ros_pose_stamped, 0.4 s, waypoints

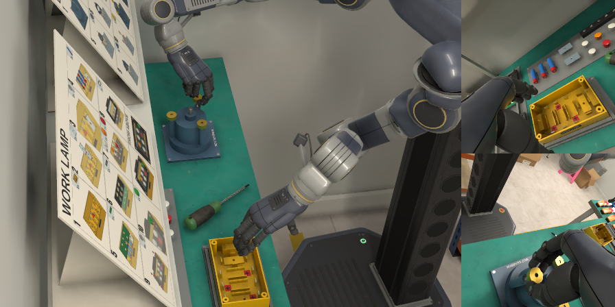R 446 -254 899, 0 0 -100, -56 83 0, 17, tips 15 30 125, 24 61 125, 6 63 125, -10 43 56, -22 41 51. L 426 247 939, 0 0 -100, -100 0 0, 96, tips 15 12 123, 21 -106 124, 4 -106 125, -13 -107 122, -28 -104 102. Base. Camera 794 1168 2146, -21 -68 -70, -96 27 3
right_pose: {position: {x: 0.4459, y: -0.2542, z: 0.8992}, orientation: {x: 0.293, y: -0.956, z: -0.002, w: 0.001}}
right_gripper: {position: 0.0168}
right_thumb: {thumb_x: 0.0149, thumb_y: 0.0303, thumb_z: 0.1245}
right_index: {index_x: 0.0240, index_y: 0.0614, index_z: 0.1254}
right_middle: {middle_x: 0.0057, middle_y: 0.0628, middle_z: 0.1251}
right_ring: {ring_x: -0.0100, ring_y: 0.0426, ring_z: 0.0562}
right_little: {little_x: -0.0216, little_y: 0.0414, little_z: 0.0513}
left_pose: {position: {x: 0.4257, y: 0.2469, z: 0.9390}, orientation: {x: 0.707, y: -0.707, z: 0.000, w: 0.001}}
left_gripper: {position: 0.0960}
left_thumb: {thumb_x: 0.0151, thumb_y: 0.0120, thumb_z: 0.1231}
left_index: {index_x: 0.0211, index_y: -0.1057, index_z: 0.1242}
left_middle: {middle_x: 0.0040, middle_y: -0.1062, middle_z: 0.1253}
left_ring: {ring_x: -0.0125, ring_y: -0.1069, ring_z: 0.1216}
left_little: {little_x: -0.0281, little_y: -0.1044, little_z: 0.1022}
base: {forward: 0.0000, left: 0.0000, turn_left: 0.000}

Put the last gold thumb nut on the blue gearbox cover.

right_pose: {position: {x: 0.4459, y: -0.2542, z: 0.8872}, orientation: {x: 0.290, y: -0.957, z: -0.001, w: 0.000}}
right_gripper: {position: 0.0029}
right_thumb: {thumb_x: 0.0158, thumb_y: 0.0395, thumb_z: 0.1227}
right_index: {index_x: 0.0232, index_y: 0.0586, index_z: 0.1248}
right_middle: {middle_x: 0.0055, middle_y: 0.0563, middle_z: 0.1226}
right_ring: {ring_x: -0.0101, ring_y: 0.0428, ring_z: 0.0558}
right_little: {little_x: -0.0208, little_y: 0.0403, little_z: 0.0526}
left_pose: {position: {x: 0.4256, y: 0.2470, z: 0.9391}, orientation: {x: 0.707, y: -0.707, z: 0.000, w: 0.000}}
base: {forward: -0.0001, left: 0.0001, turn_left: 0.000}
